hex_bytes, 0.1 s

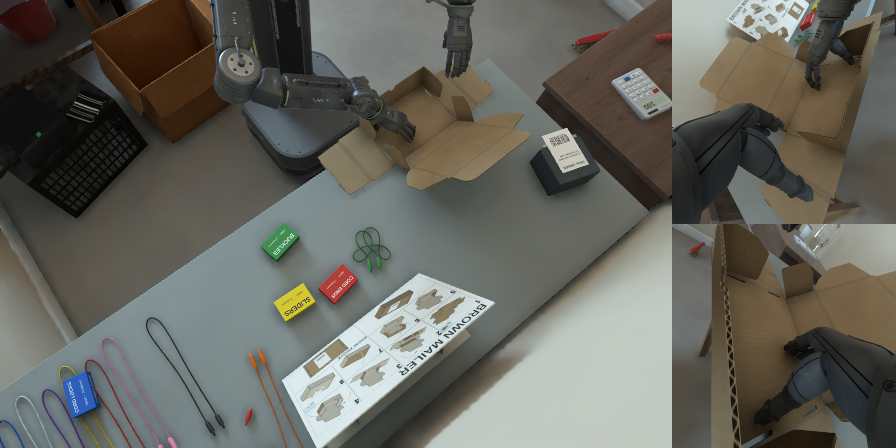R 171 1147 680, 3 100 -1, 100 -3 -7, 81, tips 13 -10 103, 17 88 105, 3 90 105, -10 90 102, -24 87 86. L 313 1049 844, 1 100 -2, -5 2 100, 81, tips 13 9 103, 17 -86 105, 3 -89 105, -10 -89 102, -23 -87 86. Base. Camera 1939, 1 94 33, 100 -1 0

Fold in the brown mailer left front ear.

8008008008008008000008008008008008008008008008008008008008008008007E67C17EC7EE8078D50007FF7E68107FF82881A80083A8237F383A8167FE82081B800800800
